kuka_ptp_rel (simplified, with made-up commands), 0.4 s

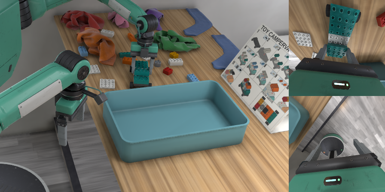R joints 104 48 -88 114 -76 98 -113, 505 -204 226, 0 0 -100, 0 -100 0, 110. L joints 100 74 -108 103 -82 75 -45, 544 438 66, 4 -16 -99, 95 30 -1, 63. Torso joints 570. Base. Camera 891 -1080 1025, -17 80 -57, 96 27 10

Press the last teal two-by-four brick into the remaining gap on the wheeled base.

L: PTP_REL {A1 0.45, A2 -2.58, A3 -1.08, A4 0.52, A5 -4.88, A6 4.09, A7 4.07}
L: GRIP(52.7)
